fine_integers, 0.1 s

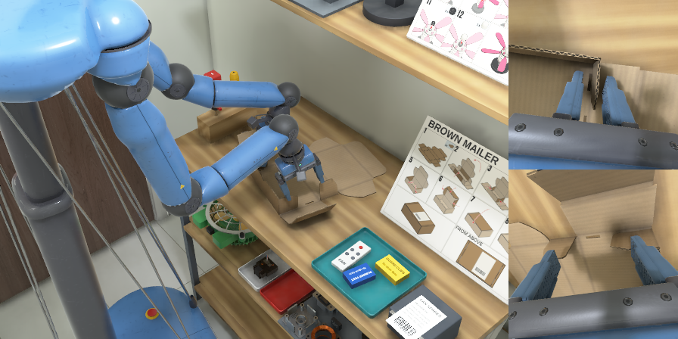R 524 -134 85, 25 -2 -97, -96 8 -25, 93. L 494 72 47, -42 4 -91, 9 100 1, 28. Base. Camera -145 -1256 1282, 32 69 -65, 89 -46 -5
52450,-13353,8550,-19994,21782,-2746,9323,49421,7226,4731,-1155,-27033,-355,2791,0,0,0

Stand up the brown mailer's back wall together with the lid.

52364,-13360,8041,-19931,21755,-2849,9400,49795,7246,5352,-1139,-27051,-384,2791,10,13,-2
